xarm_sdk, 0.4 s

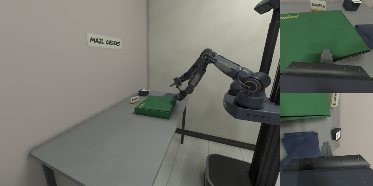R 699 -315 181, 82 2 -58, 58 1 82, 0. L 621 -40 89, 74 -19 -64, -25 -97 0, 0. Base. Camera 348 1212 520, 44 -86 -27, -89 -45 -2
right.set_servo_cartesian([699.5, -315.0, 180.7, 125.3, -0.1, 91.3])
right.set_gripper_position(0)
left.set_servo_cartesian([621.3, -40.4, 88.7, -179.7, -50.2, -14.9])
left.set_gripper_position(0)
base.move(0.0, 0.0, 0.0)

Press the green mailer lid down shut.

right.set_servo_cartesian([699.5, -314.9, 180.7, 125.3, -0.1, 91.3])
left.set_servo_cartesian([620.8, -39.7, 81.0, -179.7, -50.0, -14.8])
left.set_gripper_position(34)
base.move(-0.1, 0.0, 0.0)
